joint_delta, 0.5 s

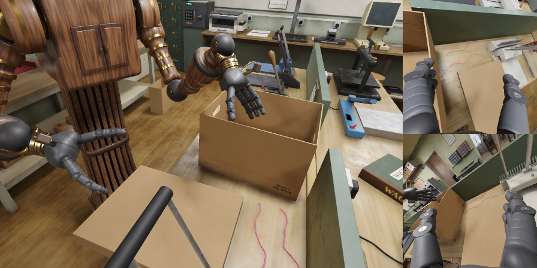R joints 1 31 117 74 -42 87, 596 -208 1132, 74 64 -18, 47 -70 -54, 126, tips 0 -76 145, 23 74 147, 0 73 147, -23 74 147. L joints 33 0 106 11 -97 105, 693 195 1156, 66 -19 -73, 5 -96 29, 126, tips 0 76 145, 23 -74 147, 0 -74 146, -23 -74 147. Torso joints 857. Camera 1058 -345 1506, -59 58 -56, 68 73 3

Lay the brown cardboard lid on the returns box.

R788486191687172236500t500500500i500500500m500500500r500500500 L381468623657528597499t500501500i500500500m500500500r500500500
